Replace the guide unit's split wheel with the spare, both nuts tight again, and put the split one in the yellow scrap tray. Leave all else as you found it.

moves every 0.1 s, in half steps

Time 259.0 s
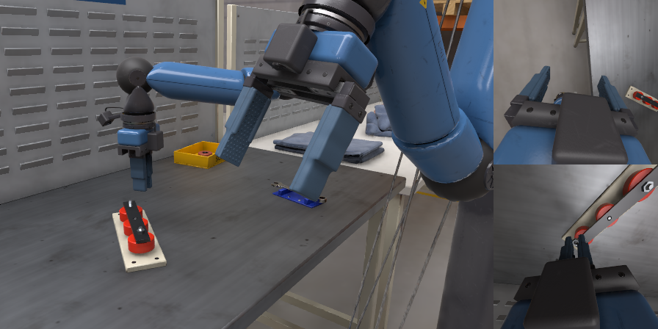C516 R445578462501600501483501401012e522520486 L502530339458586472439496579094e571539384

R457514485498426500500
R475520492498454502500
R492514497500478502500
hold
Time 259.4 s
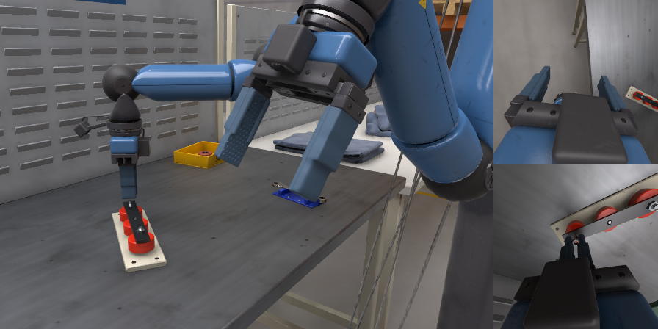C516 R440581460501600500514500401012e515513484 L502530339458586472439496579094e571539384

hold
hold
R502508500
R502516498
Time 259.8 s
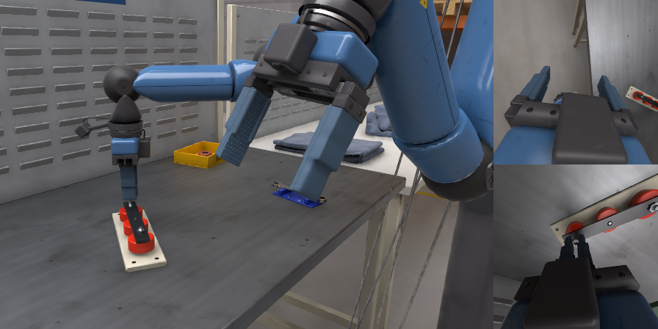C516 R440582460500600500513500401012e516513484 L502530339458586472439496579094e571539384

R502516498
R500514500
hold
hold
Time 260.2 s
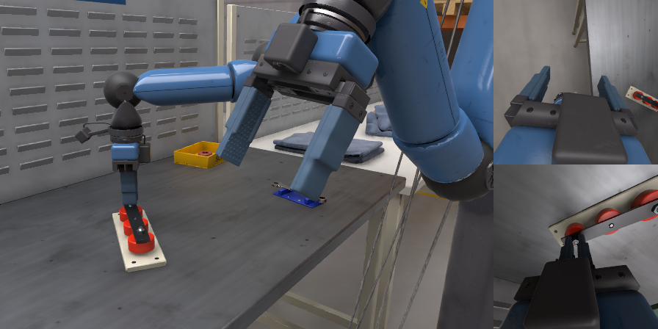C516 R440584460500600500513500401012e515512484 L502530339458586472439496579094e571539384

hold
R502504500500546500500
R502504500500594500500
R502504500500610500500
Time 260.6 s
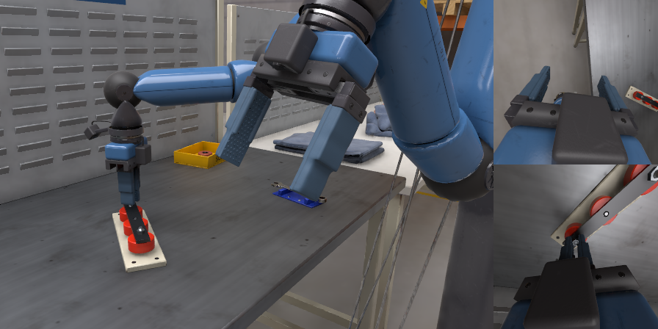C516 R440584460500600500468500405012e515513484 L502530339458586472439496579094e571539385

R502504500500610500500
R502504500500610500500
R502504500500612500500
R502504500500612500500
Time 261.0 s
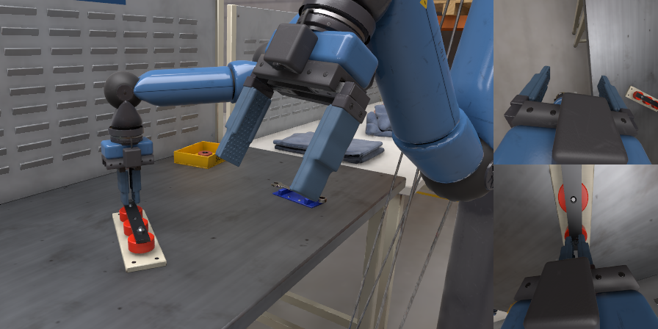C516 R440585460500600500408500461012e515513484 L502530339458586472439496579094e571539385

R502504500500610500500
R502504500500610500500
R502504502500612500500
R502504502500612500500
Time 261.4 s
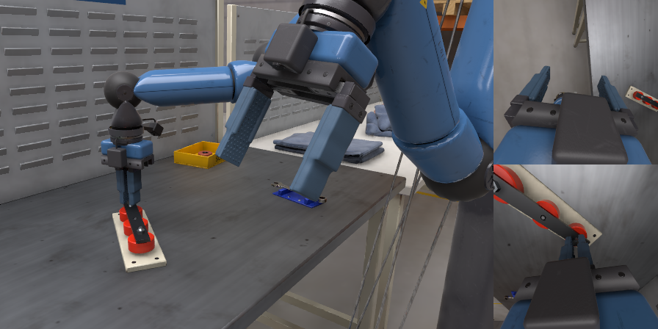C516 R440585460500600500410500544012e515513483 L502530339458586472439496579094e571539384

R502504500500612498500
R502504500500610500500
R502504500500610500500
R502504500500612500500
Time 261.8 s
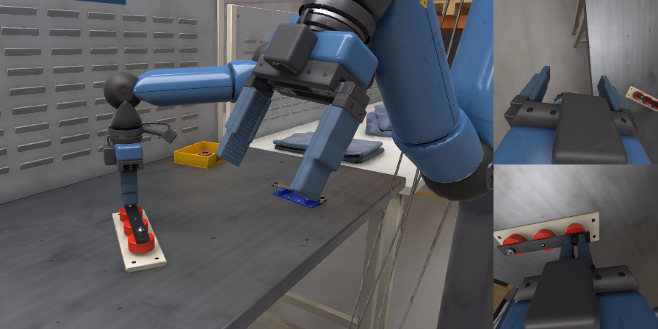C516 R440585460500600500473500596012e515512483 L502530339458586472439496579094e571539384

R502504500500612500500
R502504500500610500500
R502504500500610500500
R502504500498612500500
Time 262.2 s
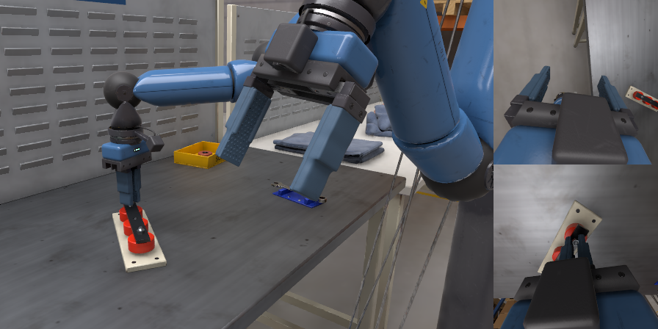C516 R440585460500600500555500584012e515512483 L502530339458586472439496579094e571539384

R502504500498612500500
R502502500500610500500
R502502500500610500500
R502504500500612500500
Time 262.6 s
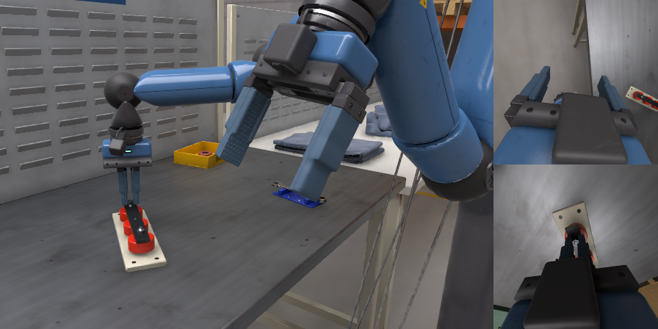C516 R440585460500600500599500514012e515513484 L502530339458586472439496579094e571539384

R502504500500612500500
R502504500500610500500
R502504500500610500500
R502504500500612500500
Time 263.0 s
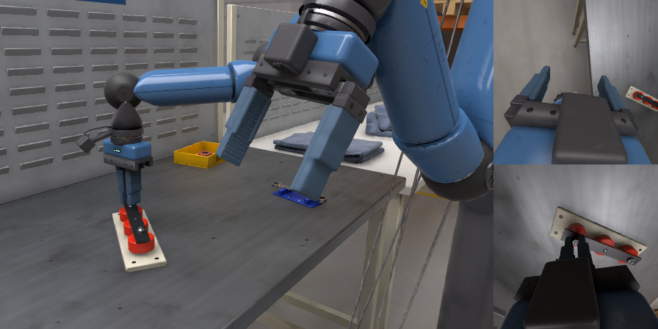C516 R440585460500600500576500435012e515513484 L502530339458586472439496579094e571539384

R502504500500602500500
R502502500500564500500
hold
hold
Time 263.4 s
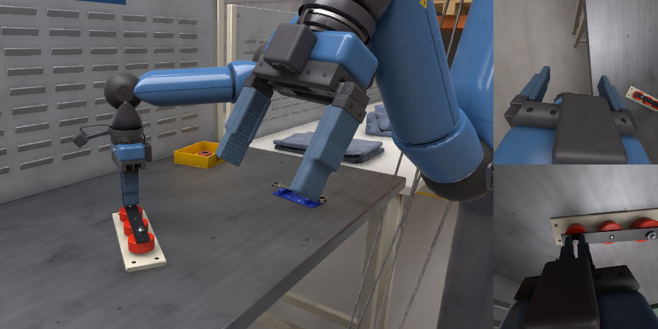C516 R440585460500600500545500411012e515513484 L502530339458586472439496579094e571539384

hold
R502502500500500498510
R502502500500500498509
hold
hold
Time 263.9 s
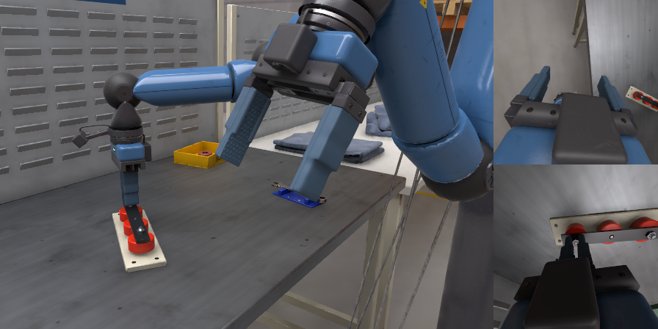C516 R440585460500600500545500411012e515512483 L502530339458586472439496579094e571539384

hold
hold
R498498500498474500500
R500500500498428500500
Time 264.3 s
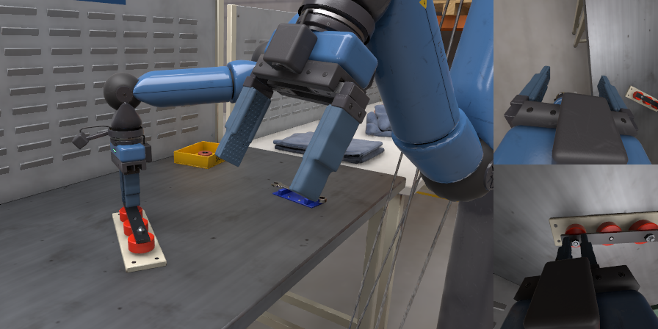C516 R440585460501600500553500415021e515512484 L502530339458586472439496579094e571539384

R500500500500398502500
R500498500500388502500
R500498500500386500500
R500500500500386498500
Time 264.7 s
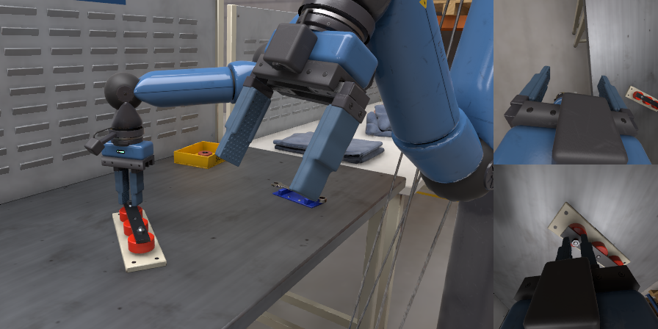C516 R440585460500600500598500481021e515513484 L502530339458586472439496579094e571539384

R500500500500388500500
R500498500500388500500
R502500500500386500500
R500498500500386500500
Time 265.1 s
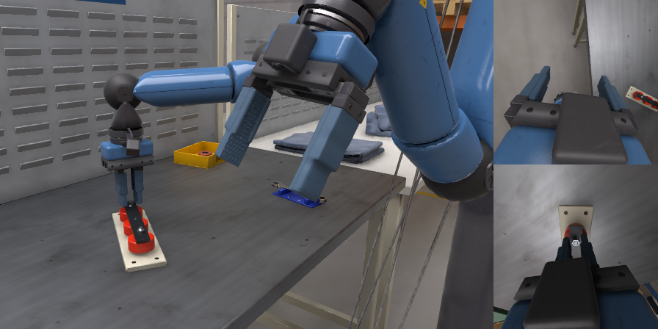C516 R440585460500600500577500563021e515513484 L502530339458586472439496579094e571539384

R500500500500388500500
R500500500500388500500
R500500500500386500500
R500498500500386500500
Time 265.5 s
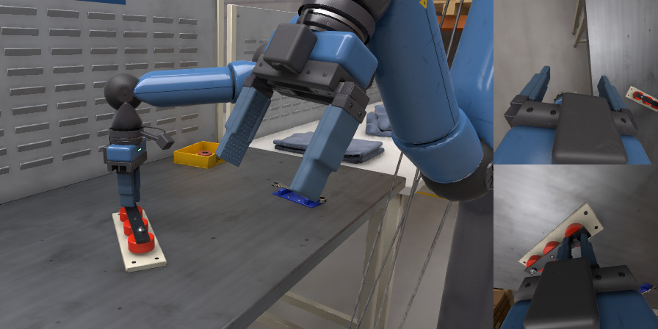C516 R440585460500600500501500600021e515513484 L502530339458586472439496579094e571539384

R500498500500388500500
R502500502500388500500
R502500502500388500500
R500498500500388500500
